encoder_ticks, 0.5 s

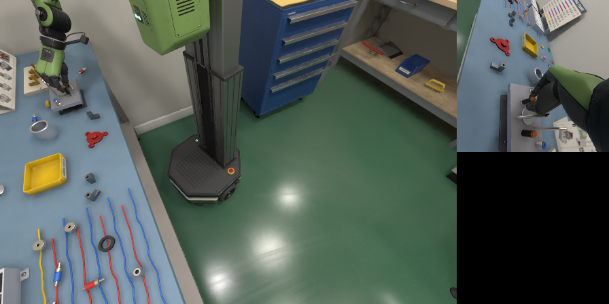R joints -44 114 138 -33 73, 397 -270 938, 21 -22 -95, 75 66 2, 1, tips 15 34 124, 16 56 126, 7 45 63, -10 43 56. Torso joints 710. Base. Camera 388 582 1417, -40 -37 -83, -71 71 2
1542,3346,3613,1667,2873,1,15,34,124,16,56,126,7,45,63,-10,43,56,710,0,0,2048

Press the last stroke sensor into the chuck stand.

1535,3380,3608,1671,2903,0,15,41,122,17,49,123,7,45,63,-10,43,56,713,0,0,2048
